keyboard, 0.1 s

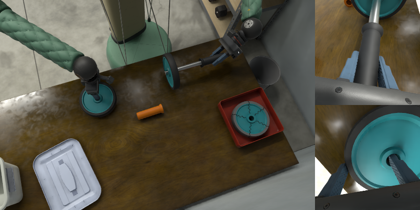R -256 1006 408, 0 100 0, 6 0 -100, 78. L 282 963 539, -70 56 -45, -30 34 89, 34. Base. Camera 1039, 2 95 31, 100 -2 0

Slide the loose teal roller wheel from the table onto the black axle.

R> r13 i1 l1 x2 L> x10
